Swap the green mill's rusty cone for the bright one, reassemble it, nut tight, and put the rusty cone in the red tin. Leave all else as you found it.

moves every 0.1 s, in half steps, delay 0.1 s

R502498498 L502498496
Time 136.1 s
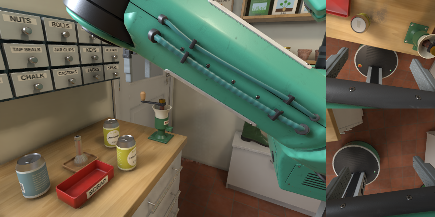C519 R556538485501600500541500591110e643499511 L481523402500600501540500592110e489483309

R495490492500522500500e486498501 L506496481500496502500
R486476483500556500500e476484498 L514490458500490504500
R475470472500584500500 L521486431501484508500
R464476464502596500500 L525482413501478510500
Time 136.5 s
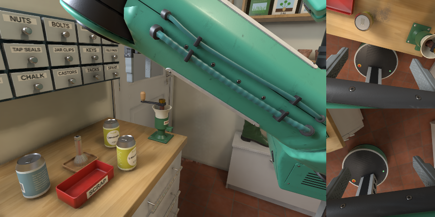C519 R553535483501600500570500571110e640496510 L483521394497600500534501594110e489481302

R460486460500602500500 L528480405501476510500
R458492460500604500500 L530480404501476508500e521484415
R458496462500604502500e450464485 L532480406501474510500e527484415
R458496462500604502500e450462483 L532480404501474510500e529490415
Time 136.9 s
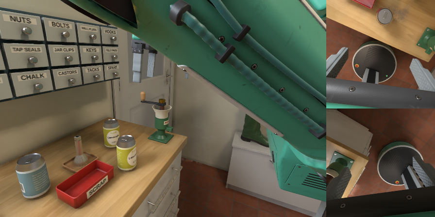C519 R544533475501600500600499505110e630487507 L490518375489599500516501599110e494477283

R458498460500602502500e448470485 L530480404501476510500e528498417
R458500460500604502500e446472483 L528480405501476510500e530500418
R458502460500604500500e448470479 L525484415501478508500e529504429
R458502462500604500500 L523488431501482506500e524506443
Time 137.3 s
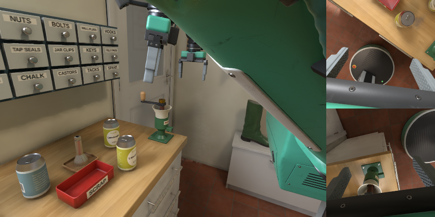C519 R535534467501600500576499435110e620480504 L495514356482598499499500600110e501477265

R456502462500604502500e447476477 L516492456500490504500e516506464
R456504462500604502500 L508494481
R458506464498602502500
R458504464500604502500
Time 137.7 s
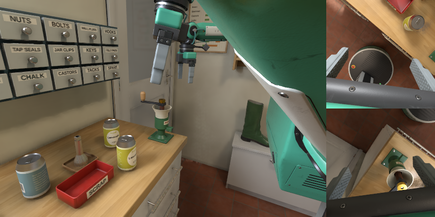C519 R525535459501600500511500401110e610474498 L497513351481598499495500600110e503478260

R460504462500604500500e449478471
R460506460500604500500e449478469
R458506462500602502500e449482469
R460506464500602502500e451484469
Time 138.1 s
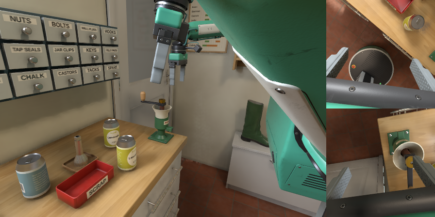C519 R516536451501600501440501420110e599469491 L497513351481598499495500600110e503478261

R460506464498602502500e452484467
R460508464498604500500e449492469
R460506462500602500500e450488463
R460508462500602500500e450490461
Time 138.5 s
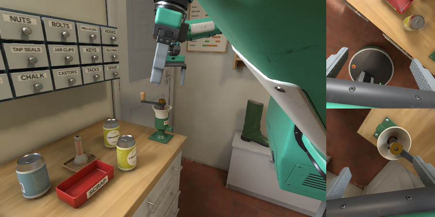C519 R507538444501600500402501482110e590466484 L497513351481598499495500600110e503478260

R464506467500592502500e456496468
R471506475500576502500
R482502484500550502500
hold
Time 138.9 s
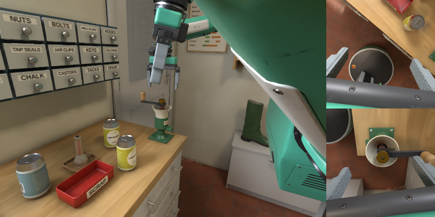C519 R500539438500600501407500536110e583464477 L497513351481598499495500600110e503478261

R502498498498504500500
hold
R502500502500500500500
hold
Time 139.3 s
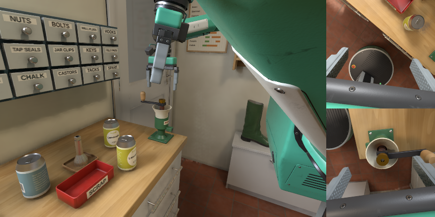C519 R500539438500600500408500538110e583464477 L497513351481598499495500600110e503478260

hold
L504496498
hold
hold
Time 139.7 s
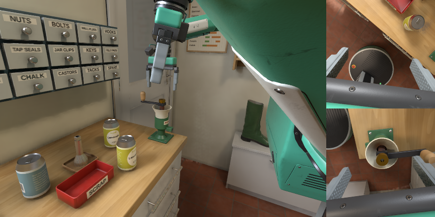C519 R500539438500600500408500538110e583464477 L497513350481598499495500600110e503478260

hold
R505522510500502500460
R508548519500504500460
R508560519500504500460
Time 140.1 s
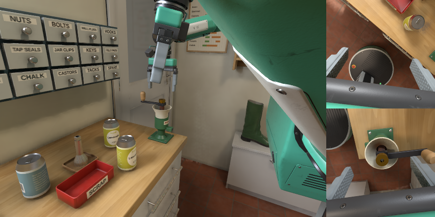C519 R501544440500600500408500539080e582465478 L497513350481598499495500600110e503478260

R505556512500504500461
R503546506
R502536502
R502518500
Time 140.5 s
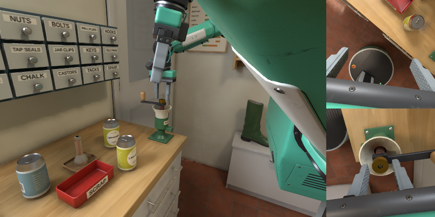C519 R501554441500600500409500541041e580468480 L497513350481598499495500600110e503478260

hold
R504498500
R504498500500500500460
hold
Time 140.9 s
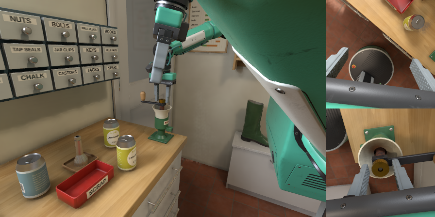C519 R501555441500600500409500541029e580469480 L497513350481598499495500600110e503478260

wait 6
R504498500
hold
hold
R504496500500454500500
R504496500500408500500
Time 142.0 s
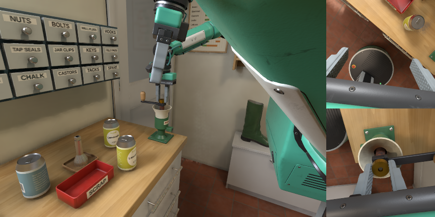C519 R501555441500600501408500539028e580470481 L497513350481598499495500600110e503478260

R504498500500384500500 L504498502
R504498500500384500500e493538527
R504498500500384500500
R506498497500384500500
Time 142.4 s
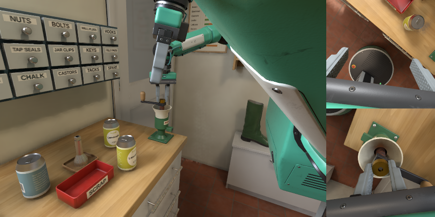C519 R501555441500600500409500460027e579478487 L497513351481598499495500600110e503478260

R506498497500384500500e492534521
R506498499500386500500
R506498499500384500500
R506498499500384500500e493532515
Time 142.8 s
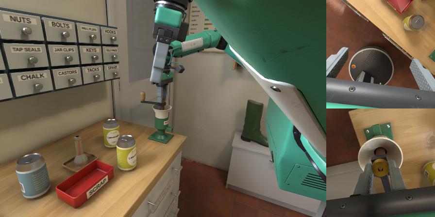C519 R501555441500600500469500405027e578485492 L497513350481598499495500600110e503478260

R506498499500386500500
R506498499500386500500
R506498499500384500500e491528511
R506496499502382500500
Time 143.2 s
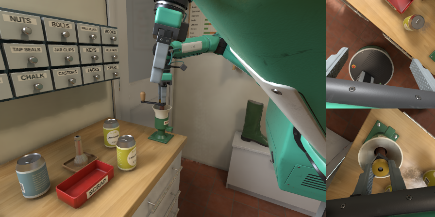C519 R501555441500600500549500413027e577490494 L497513350481598499495500600110e503478260

R506496499502384500500
R506496499500386500500e493526507
R506498499500384500500
R506498499500384502500
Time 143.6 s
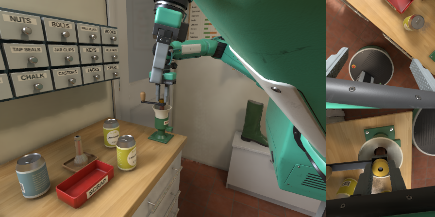C519 R501555441500600500598500479027e576496496 L497513350481598499495500600110e503478260

R506498499500386502500e493526507
R504496500500384500500
R504496500502384500500e492520503
R504496500500384502500
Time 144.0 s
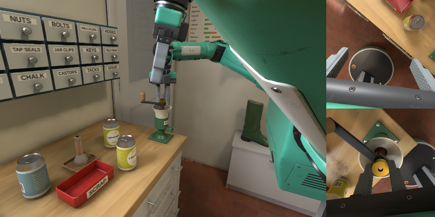C519 R501555441500600500581500558027e575501498 L497513350481598499495500600110e503478260

R504496500500384500500e494518503
R504496500500384500500
R504496500500386500500
R504496500502394500500e494516503
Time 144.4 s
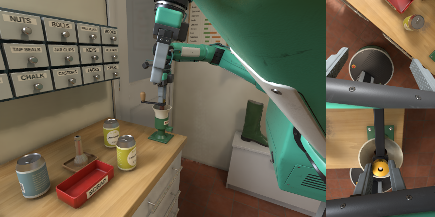C519 R501555441500600500512500599027e574505499 L497513350481598499495500600110e503478260

R504496500500432502500
R504496500500474500500
hold
hold
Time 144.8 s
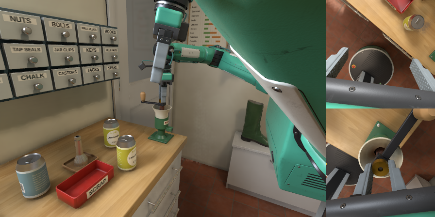C519 R501555441500600500471500596027e574506499 L497513350481598499495500600110e503478260

R504498500500546500514
R504498500500592500500
R504498500500614500500e501480494
R502498498500616500500
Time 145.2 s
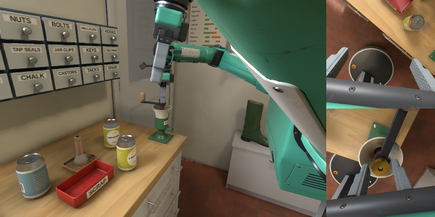C519 R502555441500600500513500599041e575504499 L498513350481598499495500600110e503478260

R502498498500618500500
R502498500498616500500e501480494
R502498500498614500500
R502498500498614500500
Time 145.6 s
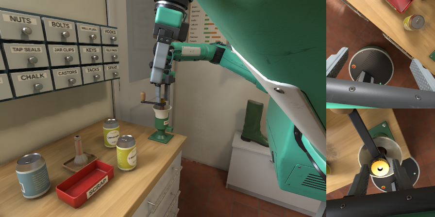C519 R501555441500600500582500557041e575499497 L497513351481598499495500600110e503478260

R502498500500616500500e503478492
R502498500500614500500
R502498500500616500500
R502498500498614500500e503478492
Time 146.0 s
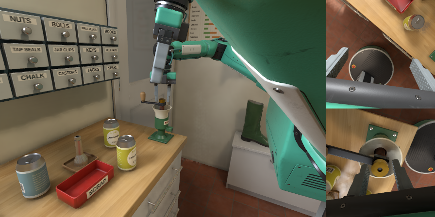C519 R502555441500600500597500477041e576495496 L497513350481598499495500600110e503478260

R502498500498616500500
R504498500500614500500
R504498500500616500500e503474488
R502498500500616500500
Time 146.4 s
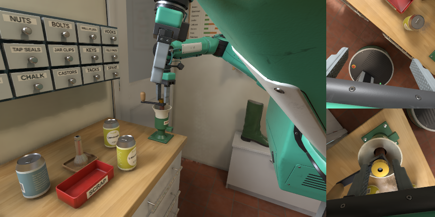C519 R502555441500600500548500413041e577489494 L497513350481598499495500600110e503478260

R502496500500616500500
R502498500500614500500e502472484
R502498500500614500500
R502498500500614500500
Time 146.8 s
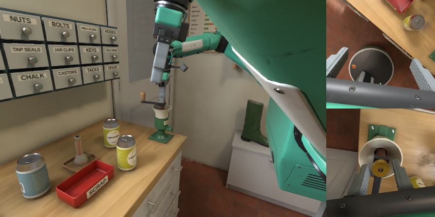C519 R502555441500600500467500406041e579483491 L497513351481598499495500600110e503478260

R502498500500616500500e502468480
R502498500500614500500
R502498500500616500500
R504500500500614500500
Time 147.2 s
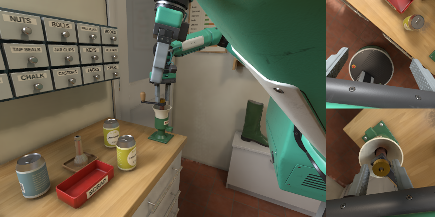C519 R502555441500600500408500461041e579476486 L497513350481598499495500600110e503478260

R502498500500616500500e501462468
R502498500500600500460
R502496500500520500500
R504498500500438500500
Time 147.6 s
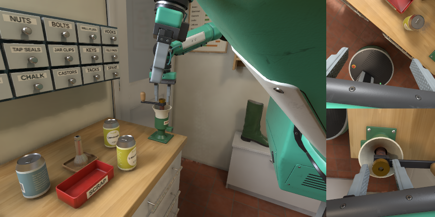C519 R501555441500600500405500532029e580471482 L497513350481598499495500600110e503478260

R504498500500394500500
R504498500500384500500e493538527
R504498500500382500500
R504498500500384500500
